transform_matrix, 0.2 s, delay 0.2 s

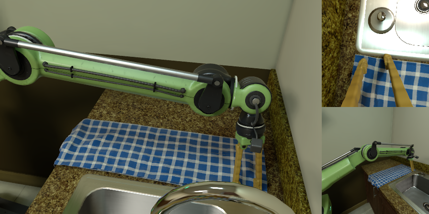R 1093 73 931, 13 -28 -95, -91 -41 -1, 40. Camera 1025 -463 1555, -24 77 -59, 95 30 0
matrix: 0.386 -0.913 0.133 1.093 -0.868 -0.408 -0.283 0.073 0.313 -0.006 -0.950 0.931; gripper: 0.040

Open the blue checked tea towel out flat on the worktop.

matrix: 0.387 -0.913 0.130 1.096 -0.868 -0.408 -0.283 0.075 0.311 -0.003 -0.950 0.930; gripper: 0.021
